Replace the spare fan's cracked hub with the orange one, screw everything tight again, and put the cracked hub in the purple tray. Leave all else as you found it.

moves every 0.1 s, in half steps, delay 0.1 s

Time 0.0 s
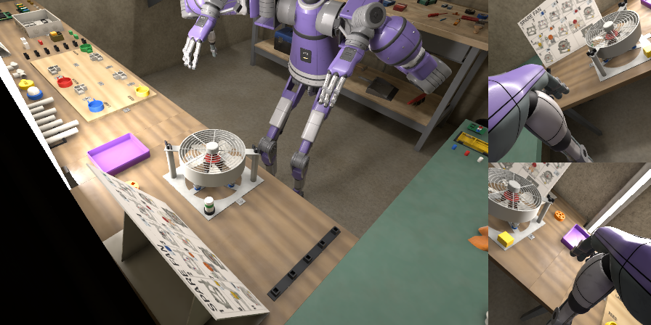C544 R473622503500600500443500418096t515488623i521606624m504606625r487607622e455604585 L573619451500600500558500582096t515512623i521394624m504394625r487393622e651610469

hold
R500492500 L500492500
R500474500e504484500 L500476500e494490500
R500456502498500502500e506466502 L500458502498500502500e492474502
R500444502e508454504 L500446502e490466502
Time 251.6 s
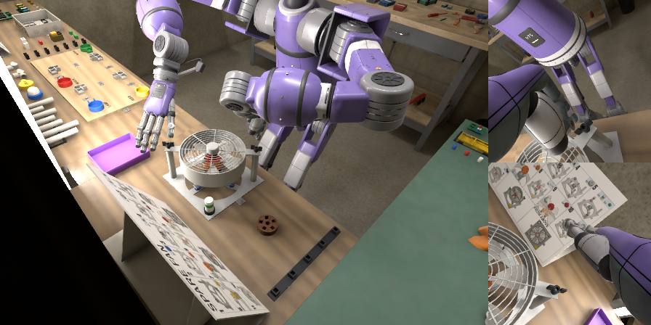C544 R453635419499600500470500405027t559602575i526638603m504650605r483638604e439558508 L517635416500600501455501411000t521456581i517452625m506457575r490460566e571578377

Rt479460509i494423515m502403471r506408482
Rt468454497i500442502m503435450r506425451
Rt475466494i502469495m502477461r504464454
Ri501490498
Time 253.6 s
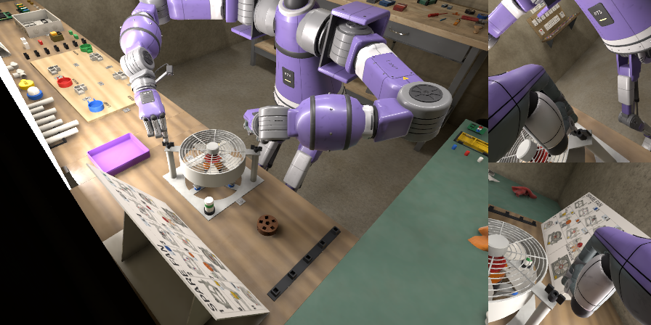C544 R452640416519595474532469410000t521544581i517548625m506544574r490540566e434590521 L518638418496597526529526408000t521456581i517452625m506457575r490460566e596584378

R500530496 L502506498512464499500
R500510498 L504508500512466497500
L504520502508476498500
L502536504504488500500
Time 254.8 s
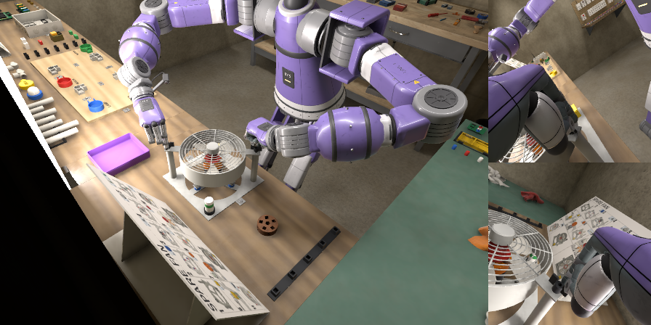C544 R450645416521594473534467412000t521544581i517548625m506544574r490540566e434594521 L520644418489594532553533422000t521456581i517452625m506457575r490460566e606587381

R483500525 L511500473
R499502528e499494526 L495500470i500501500
R509502530i500497499e499490528 L481500471i500502499
R521500523e499490524 L471500479
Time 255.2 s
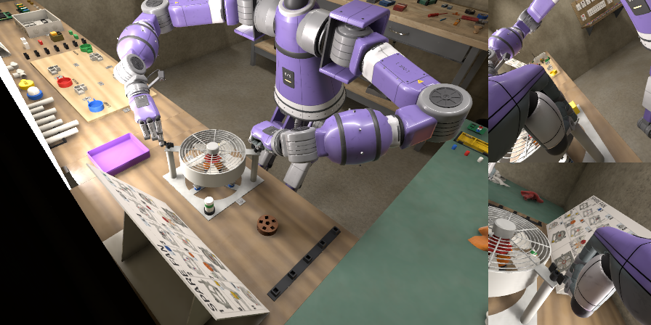C544 R448644421521594473534467412000t521544581i517552626m506544574r490540566e434593526 L521644413490594533553533422000t521456581i517450625m506457575r490460566e605588381

R531500515i501495499e501494516 L467502490i500501500
R534500504e500492502 L468500504i500499500
R536500492i501496499e500492490 L473500517i500499500
R527502481e499496478 L485502527i499497501
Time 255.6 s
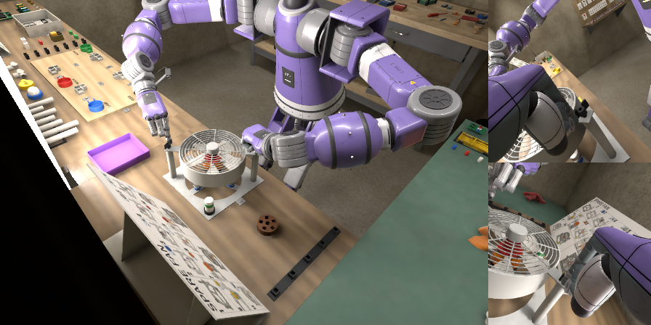C544 R453644423520594473534467412000t521544581i518546624m506544574r490540566e434592528 L515644411490594533553533422000t521456581i518457623m506457575r490460566e600588379

R515500471e499498472 L498502532i499496502
R500500468i499503501e501502470 L510500534i499495502
R487500471i499503501e501506472 L521500529i499495502
R475500477i499506502 L533500520i499494502
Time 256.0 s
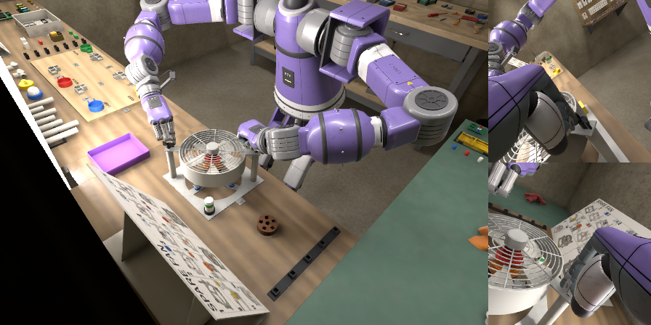C544 R456645418521594473534467412000t521544580i518542622m506544574r490540566e434591522 L514644417489594532554533422000t521456581i518454624m506457575r490460566e600588379

R465500486i498507503 L539502510
R460498498 L534500494
R464500510 L527502483i500501500
R475500521 L515500473
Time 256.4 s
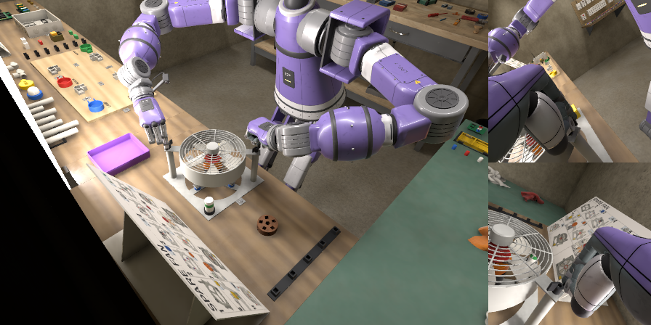C544 R451644415521594473535467412000t521544581i517550625m506544574r490540566e434593520 L520644418489594532553533422000t521456581i516447626m506457575r490460566e605588381

R487500529 L503500470e496492498
R503500530i500498500 L489500471i501503499
R515502529 L477500473i501504499
R525502521i500497499 L469500484i501505498
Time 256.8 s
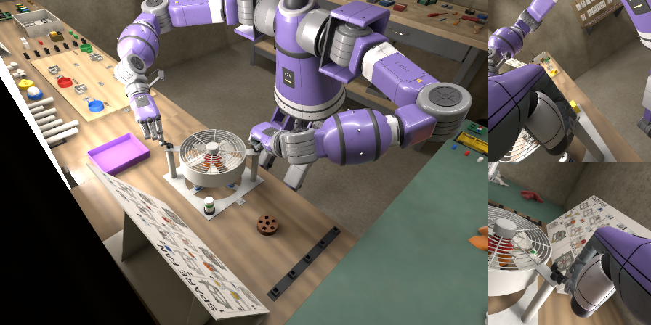C544 R448644420521594473534467412000t521544581i517551625m506544574r490540566e434594525 L521644413490594533553533422000t521456581i517447626m506457575r490460566e605587381

R533500510i500498499 L466500496i500503499
R536500498i500497499e498486496 L468500510
R533500486i500497499e499488484 L477500521i500501500
R523500475e499494474 L489500527i499498501
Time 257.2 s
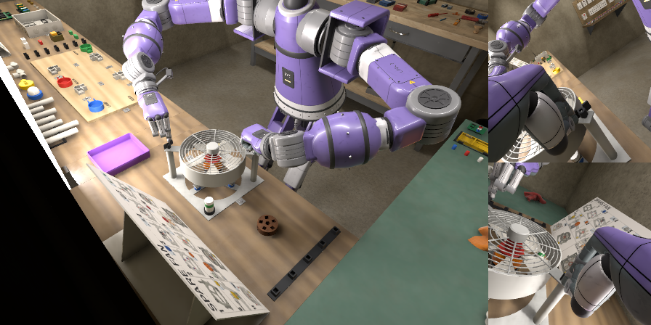C544 R454645423521594473534467412000t521544581i517546624m506544574r490540566e434591527 L514644412490594533553533422000t521456581i518457623m506457575r490460566e599587379

R511500469i500499500e501500470 L500500532
R495502470e501506472 L516502531
R481498473i499504502e501506474 L527500527i499496501
R471498479i499505502 L537502518i499496501
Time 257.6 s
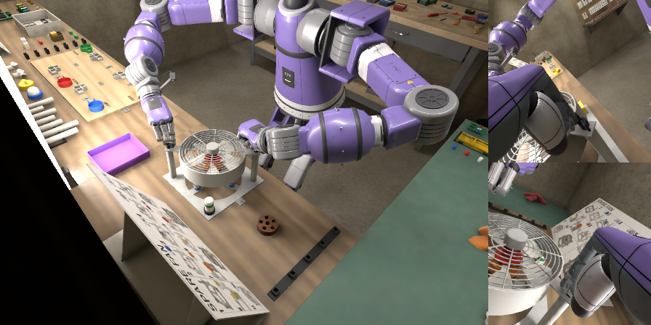C544 R456645418521594473534467412000t521544580i518542622m506544574r490540566e434592523 L514644417489594532554533422000t521456581i518455624m506457575r490460566e599587379

R461498490i499505501 L538502504i499497501
R462498504i499504501 L531502488i499497501
R467500516i499503501 L521502479
R477500525i499503501 L509500472i500502499
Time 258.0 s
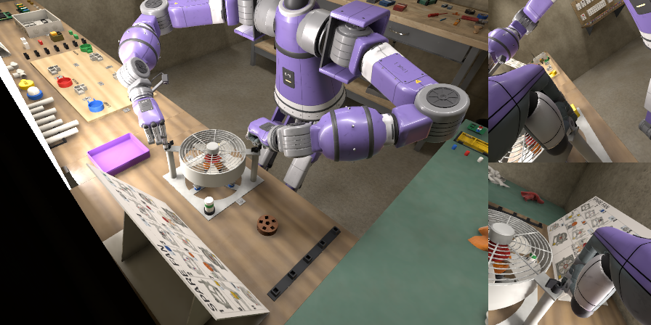C544 R450645416521594473534467412000t521544580i517548625m506544574r490540566e434594521 L521644417489594532554533422000t521456581i516447626m506457575r490460566e606587381

R492502532 L496500468i500503499
R507500530i500499499 L485500471i501506498
R521500525i500498499 L473500477i501509497
R531500516i501495498 L465500488i501508497
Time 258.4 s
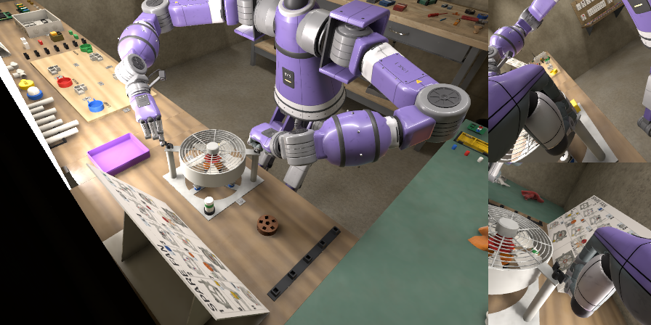C544 R448645421521594473534467412000t521544581i516554626m506544574r490540566e434594526 L520644412490594533553533422000t521456581i516448626m506457575r490460566e605587381

R536502506i501495499 L466500502i500502499
R538502494i501495499e500490490 L475500515i500500501e476494493
R529498481e499488480 L483500525i499497502
R517498473e499494472 L494500532
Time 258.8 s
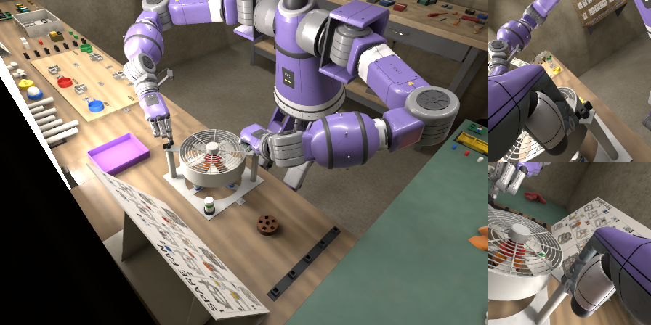C544 R454645423521594473534467412000t521544581i518546624m506544574r490540566e434592528 L514644412490594532554533422000t521456581i518459622m506457575r490460566e599588379

R503502470i499503501e501504470 L508502534i499495502
R489500471e501506472 L521502529i499494502
R477498475i499505502e501508476 L531502524i499494502
R467500486i499505502e501510488 L539504514
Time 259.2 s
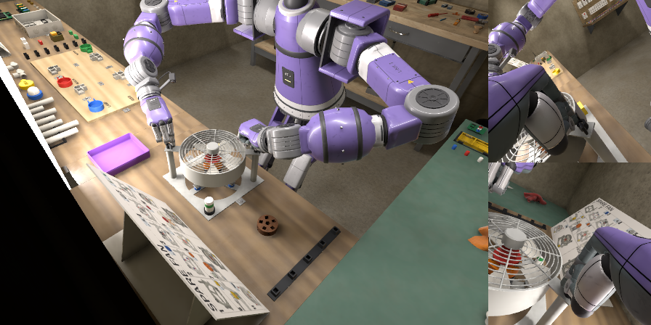C544 R456645417521594473534467412000t521544580i518544623m506544574r490540566e434592522 L514644417489594532553533422000t521456581i517454624m506457575r490460566e600587379

R462498496i499505501 L536500498
R464500508 L527500485
R471500519 L517500475i500504499
R483500529i499502501 L503500470
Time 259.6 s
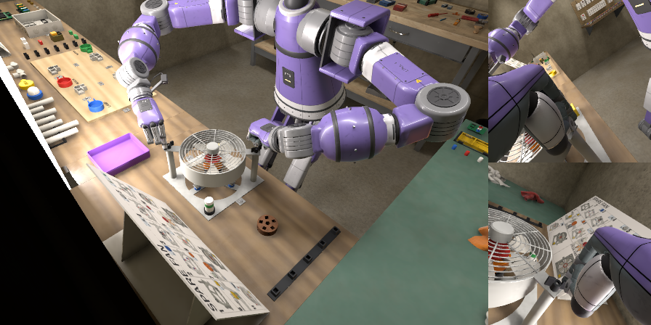C544 R449645416521594473534467412000t521544581i517549625m506544574r490540566e434594522 L521645417489594533553533422000t521456581i516447626m506457575r490460566e607587381

R498500532 L490500468i501505498
R511502529i499500500 L479500473i500503498
R523500523i500499500 L471500481i500502499
R533500512i500497499 L466500494i499497501
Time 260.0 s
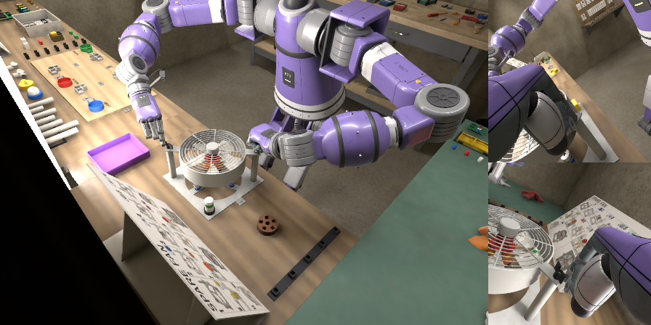C544 R449645422521594473534467412000t521544581i516554626m506544574r490540566e434594527 L520645412490594533553533422000t521456581i517452624m506457575r490460566e604587381

R542500502i500496499 L468500508i500502500
R537500488i501495499e497488484 L479500519i500499500
R525500477 L487500529i500502499e488494497
R509500470 L500502532i500501499
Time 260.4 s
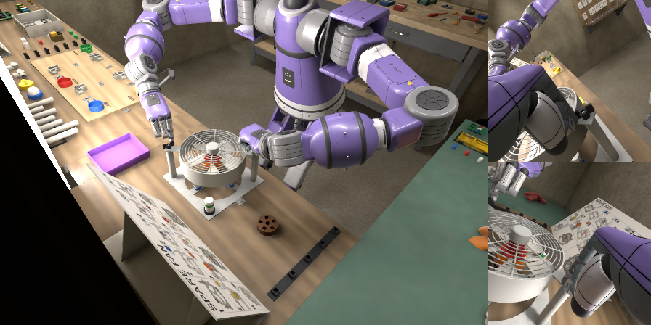C544 R455645422521594473534467412000t521544581i517546624m506544574r490540566e434592527 L514645412490594532553533422000t521456581i518456623m506457575r490460566e599588379

R496500468i500501501 L512500533
R483500475i499503501 L525502525
R473500483i499504502 L535504518
R470500491i499503501 L536506508
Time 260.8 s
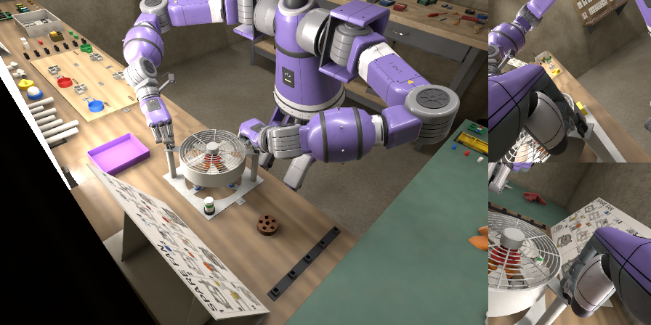C544 R455645417521594474534467412000t521544580i518544623m506544574r490540566e434592522 L514644417489594532554533422000t521456581i518457622m506457575r490460566e600587379

R468500498i499504501 L532506504i500502499
R476500505 L524504493i502511496
R478500509 L517502487i502513495
R485500511 L509502486i502514495
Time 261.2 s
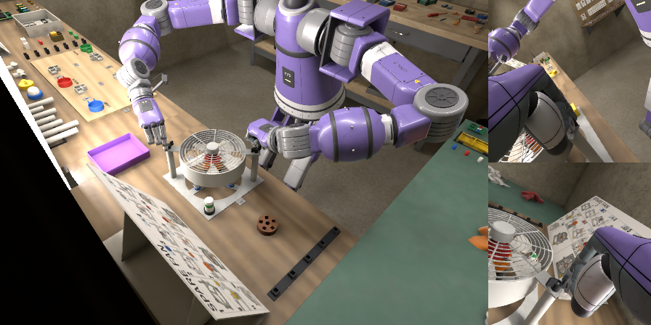C544 R450645416521594473534467412000t521544581i517552626m506544574r490540566e434594521 L520645418489594532553533422000t521456581i517451624m506457575r490460566e605587381

R489500511i500497499 L505502484i503514494
R493500512i501495499 L503502484
R495500512i501493498 L501502482
R495500510i501490497 Li503515493
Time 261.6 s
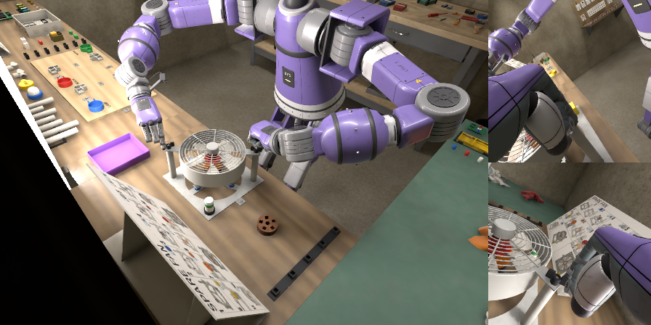C544 R449645418521594473534467412000t521544581i516557627m506544574r490540566e434595523 L521645416490594533553533422000t521456581i517451625m506457575r490460566e605587381

R496502504500500500500 Li503515494
R498502492i502488496 L504500500
R497502480i502487496 L507500512
Ri502488496 L504502506
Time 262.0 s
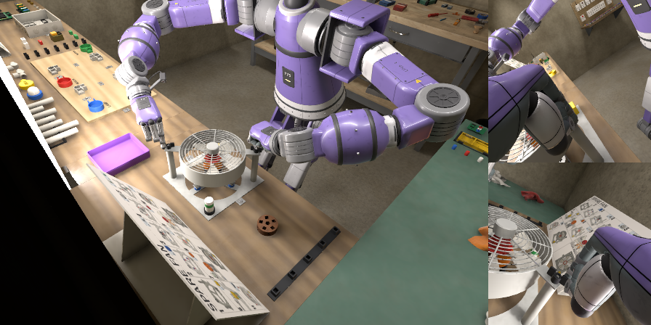C544 R449645417521594473534467412000t521544581i517552625m506544574r490540566e434595522 L521645416490594533553533422000t521456581i518456623m506457575r490460566e606587381

R496500502i502490496 L500500496
R497500516i501494498 L497500488i500499500
R499500520i501494498 L495500488i499497501
R499502516i501493497 L496500490i499497501
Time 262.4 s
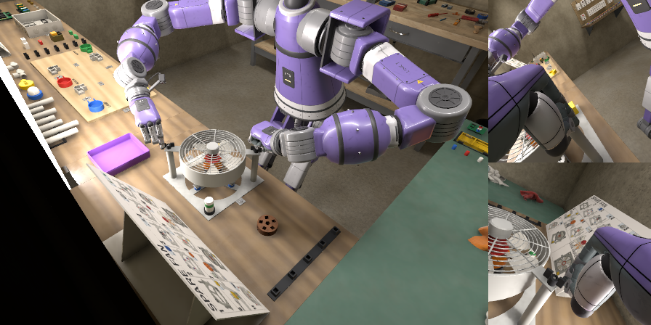C544 R448645417521594473534467412000t521544581i517548625m506544574r490540566e434595522 L521645415490594533553533422000t521457581i518459622m506457575r490460566e606587381

Ri501492497 Li499496501
hold
Li499496501
Ri501492497 Li499495502
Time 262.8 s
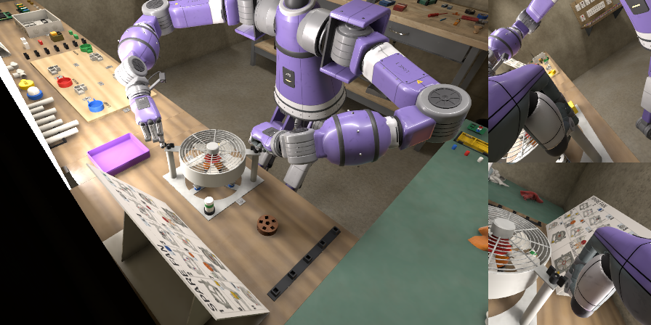C544 R448645418521594472534467412000t521544581i517550625m506544574r490540566e434595523 L522645415490594533553533422000t521457581i518456623m506457575r490460566e606588381

hold
R500502506i501491496 Li499494502
R500502500 L492500492i499492502
R498498494i502491496 L490500491i498492503
R498484496e498486494 L494500500
R496470500i501493497e496476502 L500500510i498492502
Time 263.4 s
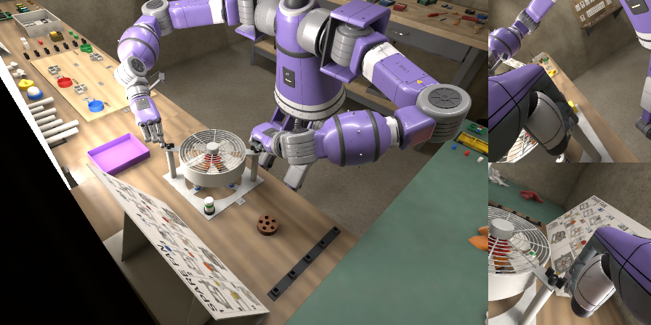C544 R449645417521594473534467412000t521544580i517547624m506544574r490540566e434595522 L522645414490594533553533422000t521456581i518455624m506457575r490460566e606588381

R496460502i501493497 L498500506i498493502
R498460502i500499500 L496500498
R500472500i499504502 L492500490i499495502
R500490500i499505502 L491500486e492496496
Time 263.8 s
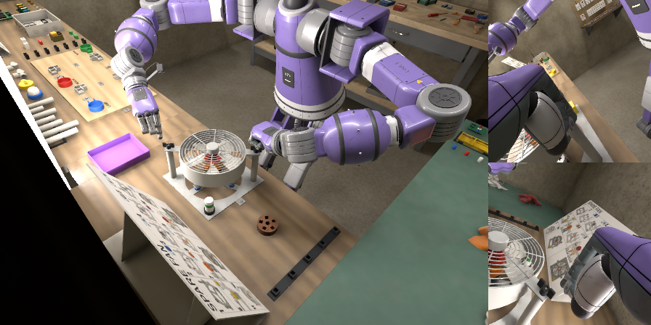C544 R448637417521594473534467412000t521543580i518544623m506544574r490540566e434590523 L522645415490594533553533422000t521456581i516447626m506457575r490460566e606588381

Ri500502501 L491500486e492492496
Ri500502501
Li499502500
Li499503499
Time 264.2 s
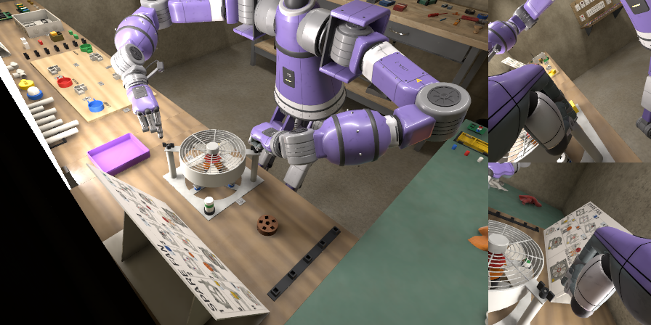C544 R448636418521594473534467412000t521544581i518547624m506544574r490540566e434590523 L522645414490594533553533422000t521456581i516444627m506457575r490460566e605587381

hold
Li500507498
Li500504499
Li500505499
R498502496 Li500506498
R498502494
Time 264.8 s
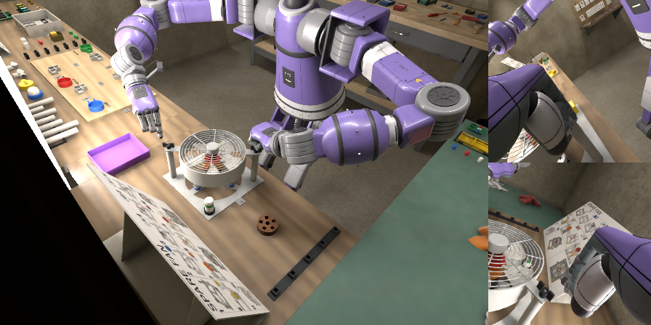C544 R448636418521594473534467412000t521544581i518547624m506544574r490540566e434590523 L521645415490594533553533422000t521456581i516446626m506457575r490460566e605587381

hold
R498502496 Li501508498
hold
Li501509497
R506496494 L494500494
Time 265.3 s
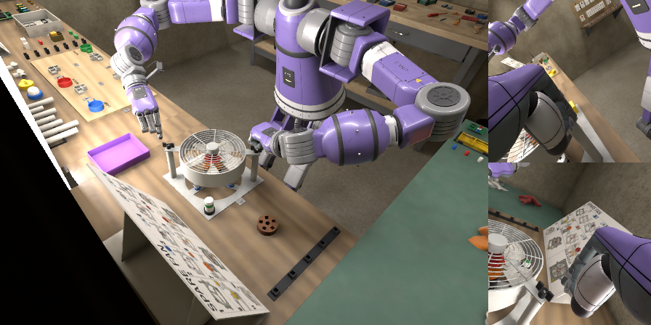C544 R448636417521594473534467412000t521544581i518547624m506544574r490540566e434590523 L521645415490594533553533422000t521456581i516446626m506457575r490460566e605587381

R521482485502500502500 L494498504i501509497
R543474472504502504500 L496488508i501510497
R566480461508502506500 L498474504i502510496
R582490454508504506500e507444438 L500462500i501509496
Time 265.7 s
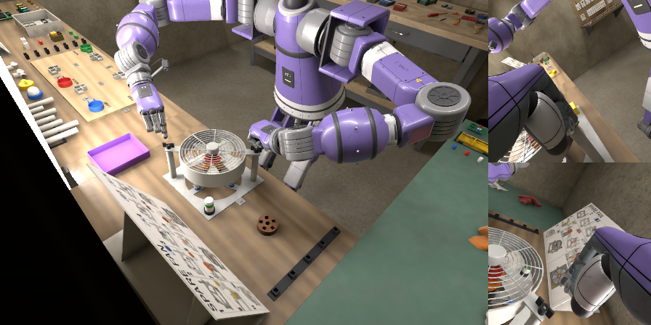C544 R454633413519595474534469411000t521544581i518547624m506544574r490540566e434587520 L521644416490594533553533422000t521456581i517453624m506457575r490460566e606587381

R592494447508504506500e514436423 L500458498i501506497
R593498445508504504500e524432413 L510466492500498500500i499496502
R596500447508502504500 L527480477498494498500i499493503
R596500447506502506500 L544490460494490496500i499493503
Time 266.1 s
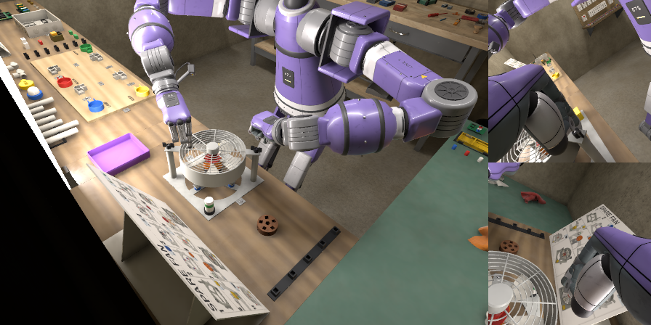C544 R475633401515597481533477408000t521544581i518547624m506544574r490540566e438571500 L523636414489594531555532423000t521456581i518455624m506457575r490460566e610585383

R598498447506504506500 L559494445492488494500
R598500447508504504500 L569494435490486493500i500498501
R596498447508504504500e560474417 L575492428488484493500
R594498447506504506500e562492419 L574492426488484493500
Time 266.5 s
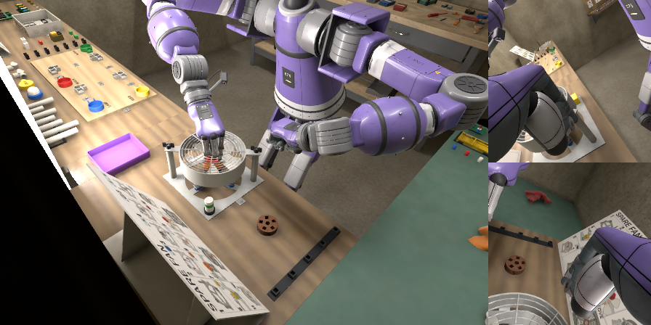C544 R495632390510598486532484407000t521544581i518547624m506544574r490540566e450562481 L536634400490597524564524427000t521456581i518452624m506457575r490460566e623584390

R595498445506504506500e568494423 L576492426490484493500
R593502445508504504500 L576492426490484493500
R593508445508504504500e569528429 L578492426488484493500
R586526450508504506500e561558435 L576492426488484491500
